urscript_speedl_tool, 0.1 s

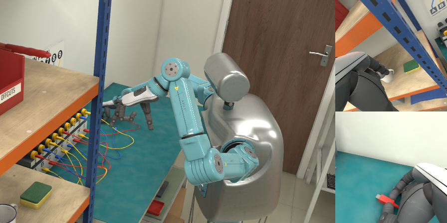R -199 1161 2040, -26 88 -39, -83 0 55, 1, tips 19 34 106, 18 57 108, 6 43 64. L -14 665 1175, 0 100 0, 100 0 9, 72, tips 15 12 123, 16 -105 124, 6 -44 74. Base. Camera 1938, 7 46 89, 99 -14 0

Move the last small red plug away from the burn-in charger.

speedl(in_tool([0.010, -0.027, -0.029, 0.00, 0.00, 0.00]), a=5) # right
rq_move(255) # right
set_thumb([0.000, 0.000, 0.000]) # right
set_index([0.000, 0.000, 0.000]) # right
set_middle([0.000, 0.000, 0.000]) # right
speedl(in_tool([0.000, 0.000, 0.000, 0.00, 0.00, 0.00]), a=5) # left
rq_move(64) # left
set_thumb([0.000, 0.000, 0.000]) # left
set_index([0.000, 0.000, 0.000]) # left
set_middle([0.000, 0.000, 0.000]) # left
set_base([0.000, 0.000, 0.00])
